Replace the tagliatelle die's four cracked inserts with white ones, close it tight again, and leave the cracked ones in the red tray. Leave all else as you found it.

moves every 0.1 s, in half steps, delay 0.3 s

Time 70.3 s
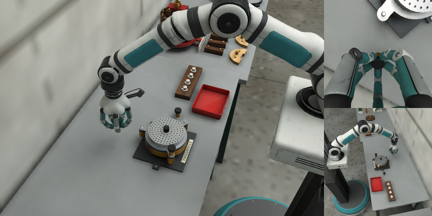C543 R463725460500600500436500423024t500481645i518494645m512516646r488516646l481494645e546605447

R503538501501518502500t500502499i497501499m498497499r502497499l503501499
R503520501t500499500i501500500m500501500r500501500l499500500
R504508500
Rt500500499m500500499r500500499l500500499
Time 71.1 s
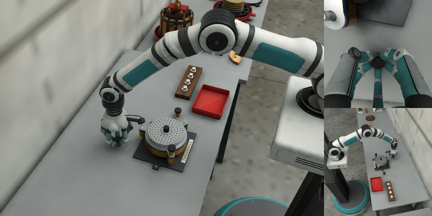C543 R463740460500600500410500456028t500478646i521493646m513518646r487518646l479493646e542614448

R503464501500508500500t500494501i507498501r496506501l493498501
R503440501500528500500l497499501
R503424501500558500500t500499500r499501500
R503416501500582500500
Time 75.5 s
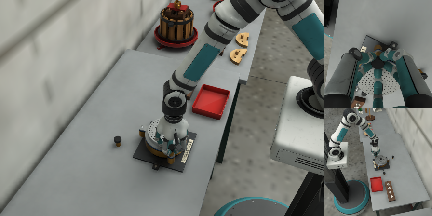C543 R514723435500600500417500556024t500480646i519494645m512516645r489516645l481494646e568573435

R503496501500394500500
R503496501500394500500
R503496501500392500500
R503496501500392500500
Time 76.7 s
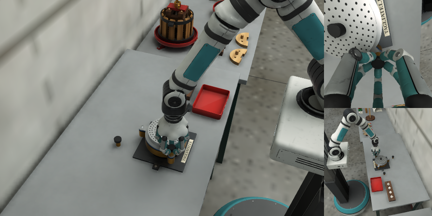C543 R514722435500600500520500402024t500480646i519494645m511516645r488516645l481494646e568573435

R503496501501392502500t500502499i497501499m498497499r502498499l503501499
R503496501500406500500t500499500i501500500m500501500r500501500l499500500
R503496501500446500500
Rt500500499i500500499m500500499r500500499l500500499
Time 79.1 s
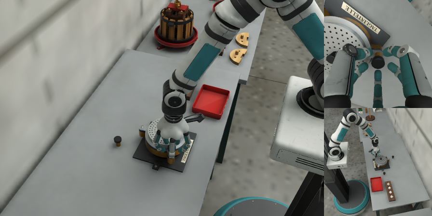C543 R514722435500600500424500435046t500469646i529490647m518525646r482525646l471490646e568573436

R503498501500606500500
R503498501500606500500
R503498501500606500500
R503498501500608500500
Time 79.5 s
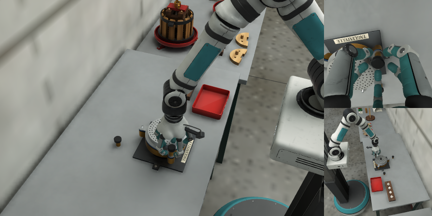C543 R514722435500600500400500508046t500469646i529490647m518525646r482525646l471490646e568573435

R503498501500608500500
R503498501500606500500
R504498503500606500500
R504498503500606500500
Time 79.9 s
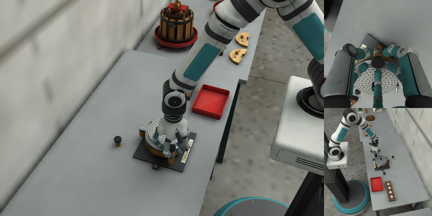C543 R514722435500600500436500577046t500469646i529490647m518525646r482525646l471490646e568573435

R503498501501606502500
R503498501501606502500
R503498501500606500500t500504500i496502500m498497500r502497500l504501500
R503498501500606500500t500507500i493503500m496494500r504495500l507503500
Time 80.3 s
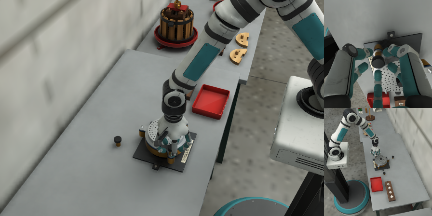C543 R514722436501600500509500600046t500469646i529490647m518525646r482525646l471490646e568573435

R503498501500606500500t500510500i490504500m494492500r506492500l510503500
R503498501500606500500t500501499i497501499m498498499r501499499l502501499
R503498501500580500500t500508496i488504494m493490494r507490495l512504494
Rt500499500i498500500m499499500r501499500l502501500
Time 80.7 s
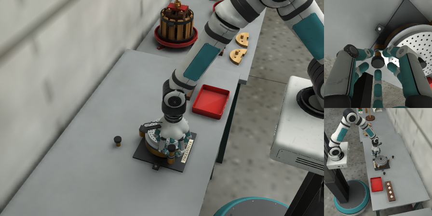C543 R514722435501600500577499564037t500474646i525492647m516521646r484522646l475492647e568573435

R503498501501480502500t500497502i502499501m501501502r501499502l499500502
R503498501501430502500t500502499i494502497m497496498r502497498l505501498
R503500501500400500500t500512494i482506490m490486491r509487491l516505490
R501498502500394500500t500519489i473509482m484479483r515479483l526508482
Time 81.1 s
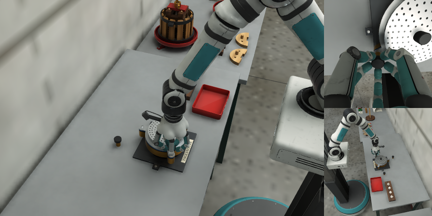C543 R514722435501600500597499526028t500478645i521493646m513517645r487518645l479493646e568573435

R501496502500394500500i474507483m486480484r514481485l524509484
R503496501500394500500r515482485
R503496501500392500500t500515491m488480485
R503496501500392500500l523509484
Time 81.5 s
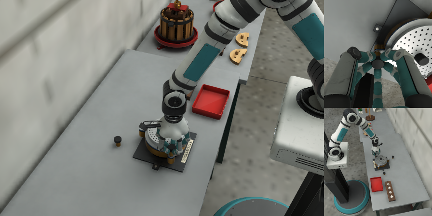C543 R514722436500600500557500582024t500480644i519495645m510516644r488515644l481493645e568573435

R503496501500394500500
R503496501500394500500
R503496501499394498500
R503496501499394498500
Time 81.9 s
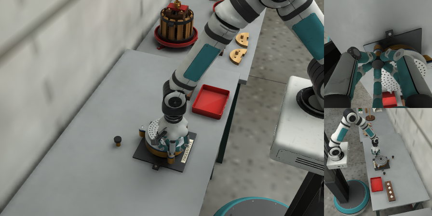C543 R514722435500600501481499598024t500480644i519495645m510516644r488515644l481493645e568573435

R503496501500394500500
R503496501500394500500i475505483l523510484
R504496503500392500500
R504496503500392500500
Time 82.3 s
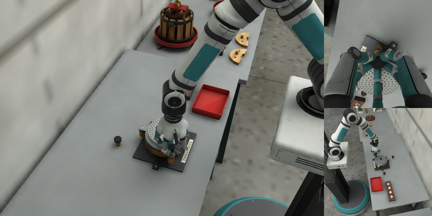C543 R514722435500600500417500556024t500480644i519495645m511516644r488515644l481493645e568573435

R504496503500394500500
R504496503500394500500
R504496503500394500500m488480485r516483486l522510485
R503496501500394500500
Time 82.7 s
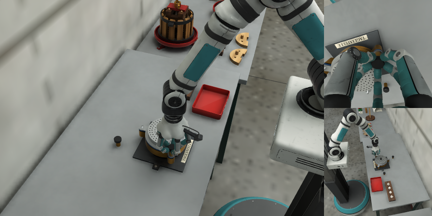C543 R514722435500600500402500480024t500480644i519495645m511516644r488515644l481494644e568573435

R503496501500394500500
R504496503500394500500
R504496503500394500500
R503496501500392500500
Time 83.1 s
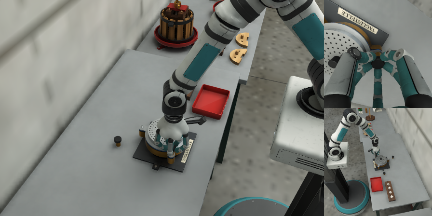C543 R514722435500600500445500417024t500480644i519495645m511516644r488516644l481494645e568573435

R503496501500392500500
R504496503500394500500
R503496501500394500500
R503496501500394500500t500509495i484503491m492487492r510489492l514506492
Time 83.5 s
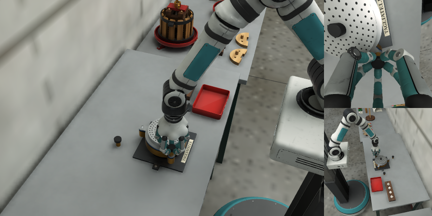C543 R514722435500600500521500402024t500480644i519495645m511516644r488516644l481494644e568573436

R503496501498394501500t500502499i497501499m499498499r502498499l503501499
R503496501498406501500t500499500i501500500m500501500r500501500l499500500
R502496504501446502500r500501500
R503496501501482502500t500499499m500500499r500500499
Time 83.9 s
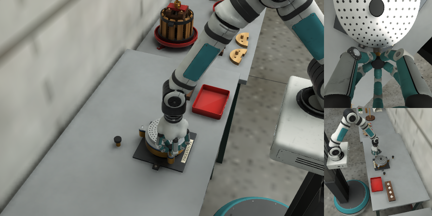C543 R514722435501600500584499446024t500479644i519495645m511516645r488516644l481494645e568573436

R503498501i500499499m501500499r500500499l500500499
Rt500496500i503498500m503502500r498503500l497499500
Rt500493502i507496501m505506501r496506501l493498501
R503498501500520500500i508497501r496507502l492498501
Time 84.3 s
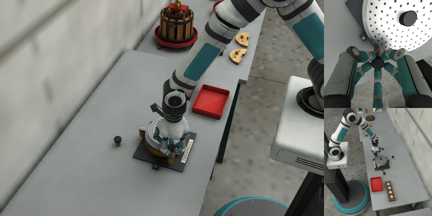C543 R514722435500600500597500477028t500477644i521495645m512518645r487518645l479493645e568573435

R503498501500562500500m504504501l494498501
R503498501500594500500t500498501i503499501m502502501l497499501
R503498501500604500500
R503498501500606500500
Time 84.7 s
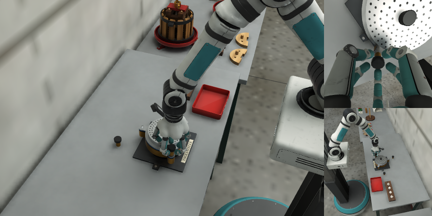C543 R514722435500600500594500466041t500471646i528491646m516523645r483523646l473491646e568573435

R503498501500606500500t500499500
R503498501500606500500r499500500
R503498501500608500500
R503498501500608500500
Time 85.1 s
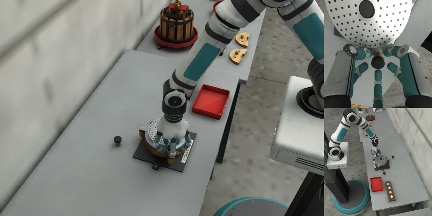C543 R514722435500600500544500410045t500470647i530491647m518524646r482525646l471491647e568573435

R503498501500606500500
R503498501500606500500
R503498501500606500500
R503498501501606502500
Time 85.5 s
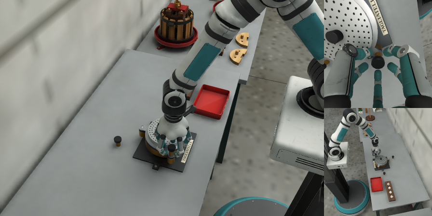C543 R514722435500600500466500406045t500469646i530491647m518525646r482525646l471491647e568573435

R503498501501606502500
R503498501498606501500
R503498501498606501500
R502498504500606500500
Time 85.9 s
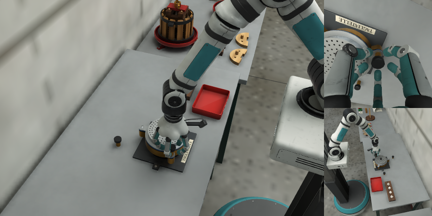C543 R514722435500600501409500458045t500469646i530491647m518525646r482525646l471491647e568573435

R503498501500606500500
R503498501500608500500
R503498501500608500500
R503498501500606500500
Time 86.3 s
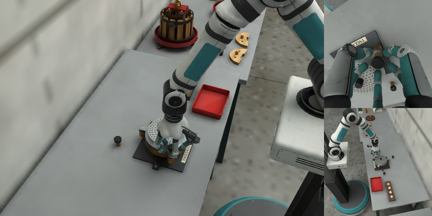C543 R514722436500600500406500534045t500469646i530491647m518525646r482525646l471491647e568573435

R503498501500606500500
R503498501500606500500
R503498501501606502500
R504498503501606502500
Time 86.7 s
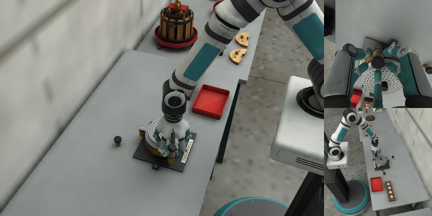C543 R514722435501600500459500591045t500469646i530491647m518525646r482525646l471491647e568573435

R504498503500606500500t500502500i497501500m499499500r501499500l502501500
R503498501500606500500t500506500i494502500m497496500r503496500l506502500
R503498501500606500500t500509500i491503500m495493500r505493500l509503500
R503498501500606500500t500510500i494502500m494492500r506492500l507502500
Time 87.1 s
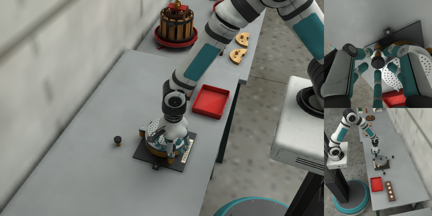C543 R514722436500600500536499593045t500469646i530491647m518525646r482525646l471491647e568573435

R503498501501600502500t500505500i494502500m497496500r503496500l505502500
R503498501501562502500t500499500i495501500m497496500r503496500l504501500
R503498501500514500500t500505497i492502496m496494496r504494496l508502496
R503498501500458500500t500514493i482506489m489485490r510485490l518505490
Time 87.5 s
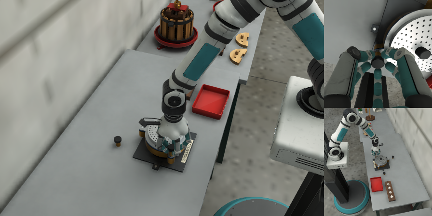C543 R514722435501600500591499541029t500478647i522493647m513518647r486518647l478493647e568573435

R503498501500416500500t500521488i473509481m484478482r516478482l527508481
R503496501500398500500t500520488m484478482l527509481
R503496501500394500500l526509482
R503496501498392501500
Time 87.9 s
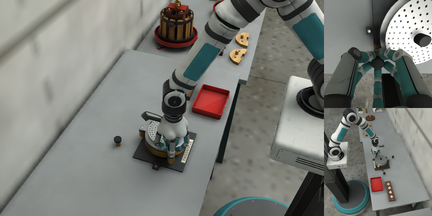C543 R514722435500600500590500544024t500480646i519494646m511516646r488516646l481493646e568573435

R503494501498392501500m485478483
R503494501500394500500
R503496501500394500500
R503494501500394500500
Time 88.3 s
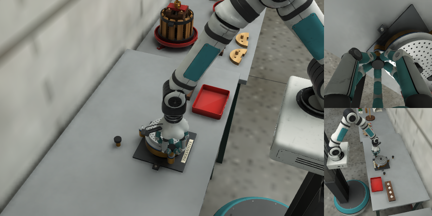C543 R514722435500600500532500595024t500480645i519495646m511516645r488516645l481494646e568573436

R504494503500394500500
R504496503500394500500
R504496503500394500500
R504494503500394500500
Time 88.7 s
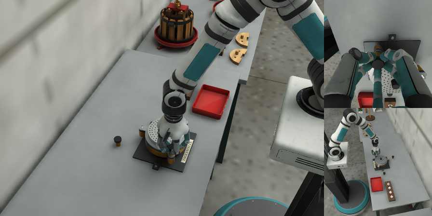C543 R514722435500600500455500589024t500480645i519495646m511516645r488516645l481494646e568573435

R503494501500392500500i474506483m486478483l525510483
R503496501500392500500
R504496503500394500500
R504494503500394500500
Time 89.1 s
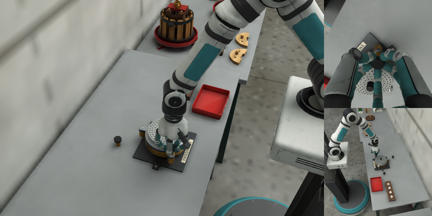C543 R514722435500600500405500531024t500480645i519495646m511516645r488516645l481494646e568573435

R503494501500394500500
R503496501500394500500
R503494501500394500500
R503494501500394500500
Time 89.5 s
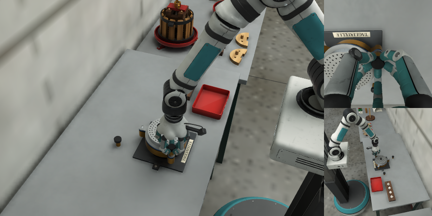C543 R514722435500600500411500454024t500480645i519494646m511516645r488516645l481494646e568573436

R503496501500392500500
R504494503500392500500
R503494501500394500500
R503496501500394500500
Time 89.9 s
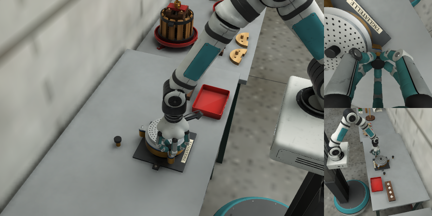C543 R514722435500600500470500405024t500480645i519494646m511516645r488516645l481494646e568573436

R503496501501394502500
R503494501500394500500t500517491i476506485m487480485r515481486l523508485
R503494501500394500500t500508496i489503494m494490494r507491494l511504494
R503496501498394501500t500500499i499500500m500500501r500500501l500501500
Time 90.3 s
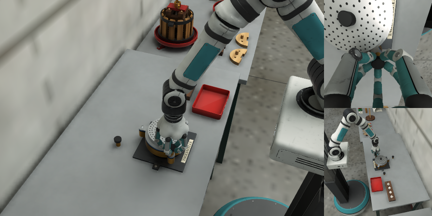C543 R514722435500600500547500412024t500480645i519494646m511516645r488516645l481494646e568573435

R503496501498420501500t500499500i501500500m500501500r500501500l499500500
R503496501500462500500r500501500
Rt500500499i500500499m500500499r500500499l500500499
Rt500499499i501499499m501501499r499501499l499500499
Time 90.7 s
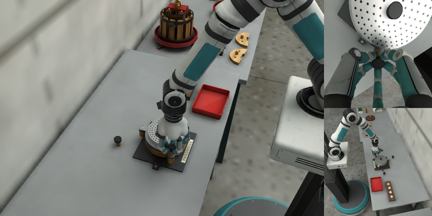C543 R514722435500600500595500469026t500479646i520494647m512517646r487517646l480493646e569573436

Rt500494499i506497499m504504499r497505499l494498499
R504498503500506500500t500491501i509496500m506507500r495507500l492497500
R504498503500540500500t500493501i507497501r496506501l493498501
R503498501500580500500m503504501
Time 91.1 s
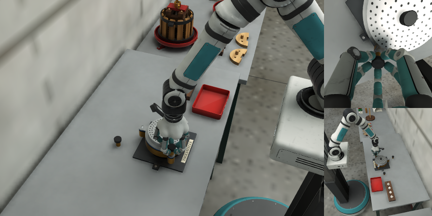C543 R514722435500600500597500477029t500477645i522494646m513519646r486518646l479493646e569573435

R503498501500602500500
R503498501500606500500
R503498501500606500500
R501498502501606502500
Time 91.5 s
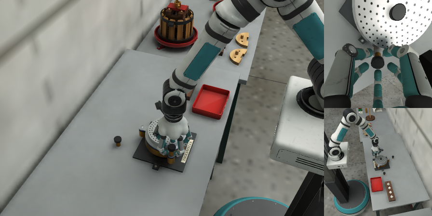C543 R514722435500600500581500442045t500469646i529490647m518525646r482524646l471491646e569573436

R501498502501608502500
R503498501500608500500
R503498501500606500500
R503498501500606500500
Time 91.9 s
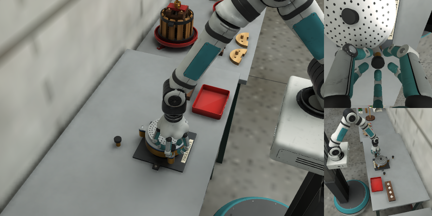C543 R514722436500600500516500401045t500469646i529490647m518525646r482524646l471491646e569573435

R503498501500606500500
R503498501500606500500
R503498501500606500500
R503498501498606501500
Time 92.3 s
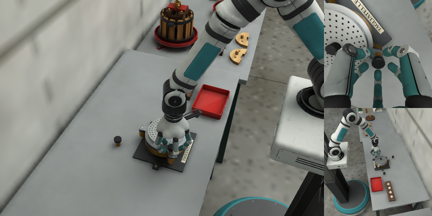C543 R514722435500600500440500420045t500469646i529490647m518525646r482524646l471491646e569573435

R503498501498606501500
R503498501500606500500
R503498501500606500500
R503498501500608500500
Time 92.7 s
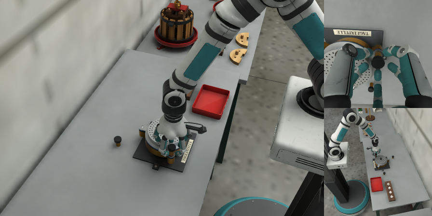C543 R514722435500600500401500486045t500469646i529490647m518525646r482524646l471491646e569573436

R504498503500608500500
R504498503500606500500
R503498501500606500500
R503498501500606500500
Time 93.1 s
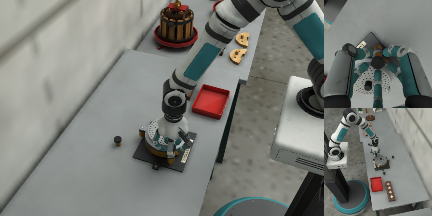C543 R514722435500600500421500561045t500469646i529490647m518525646r482524646l471491646e568573435

R503498501500606500500
R503498501501606502500
R503498501501606502500i499500500
R503498501500606500500t500503500i496501500m498497500r502498500l503501500
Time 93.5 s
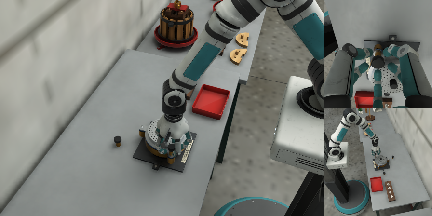C543 R514722435501600500487500599045t500469646i529490647m518525646r482524646l471491646e568573436

R503498501500606500500t500507500i493503500m496494500r504495500l507502500
R503498501500608500500t500510500i490504500m494492500r506492500l510503500
R503498501500608500500t500507500i495502500m496495500r504495500l504501500
R501498502500582500500t500504500i495502500m497496500r503496500l505501500
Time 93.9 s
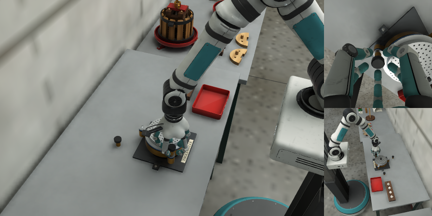C543 R514722435500600500561500579043t500471646i527491647m517524646r483524646l472491646e568573435

R503498501500538500500t500502499i495502498m497497498r502497498l505501498
R503498501500486500500t500510495i484505491m491488492r509487492l516505492
R503498501501434502500t500517489i475508483m485480484r514479484l524508484
R503496501501404502500t500519488i472508481m484478483r516478482l527510482
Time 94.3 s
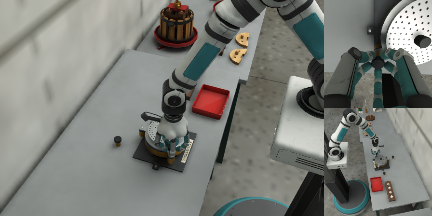C543 R514722435501600500597499525028t500478647i521493647m513518647r487518647l479493647e568573436

R503496501500394500500i473508482m486478484l526510482
R503494501500392500500t500518490
R504494503500394500500
R504494503500394500500i474507483
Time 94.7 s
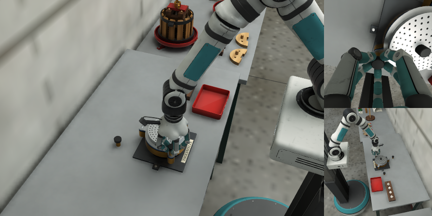C543 R514722435500600500573500568024t500480645i519495646m511516645r488516645l481493646e568573435

R504494503500394500500
R504494503500394500500
R503494501500392500500
R503494501500392500500
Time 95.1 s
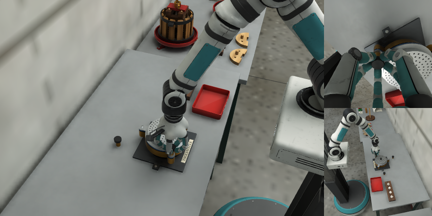C543 R514722435500600501503499600024t500480645i519494646m511516645r488516645l481493646e569573435

R504494503500394500500
R504494503500394500500t500518489l525511482
R504494503500394500500
R504494503500394500500
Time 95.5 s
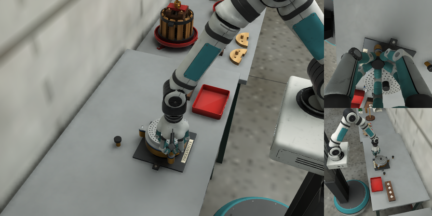C543 R514722435500600500431500572024t500480645i519494646m511516645r488516645l481493646e569573435

R504494503500394500500
R501494502500394500500
R501494502500394500500i473506482r516479484
R501494502500394500500
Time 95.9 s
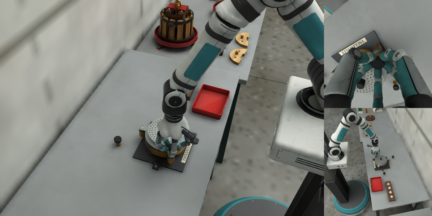C543 R514722435500600500400500502024t500480645i519494646m511516645r488516645l481494645e569573436

R503494501500392500500
R503494501500392500500
R503494501501394502500
R503494501501394502500
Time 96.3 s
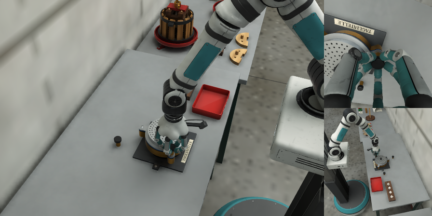C543 R514722435500600500428500430024t500480645i519494646m512516645r488516645l481494645e569573436

R503494501500394500500
R501494502500394500500
R503494501500394500500
R503494501500394500500
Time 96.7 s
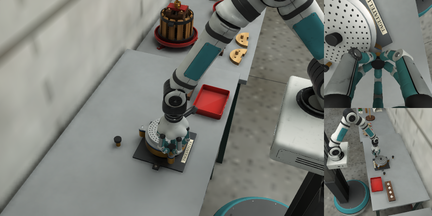C543 R514722435500600500499500400024t500480645i519494646m511516645r488516645l481494645e569573436

R503494501500392500500t500512494i482504490m491485491r510485491l517507490
R503494501500392500500t500503499i495501498m498496498r503496498l504502498
R503496501500404500500t500499500i501500500m500501500r500501500l499500500
R503496501498442501500
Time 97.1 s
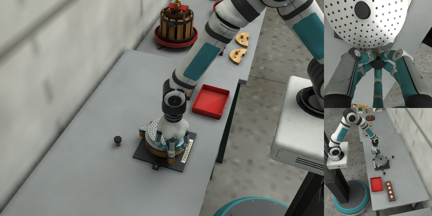C543 R514722435500600500570500429024t500480645i519494646m512516645r488516645l481494645e568573436

Rt500500499i500500499m500500499r500500499
Rt500499499i500499499m501500499r500500499l499500499
Rt500497499i502498499m502502499r498503499l497499499
Rt500491500i508496500m505506500r495507500l492497500
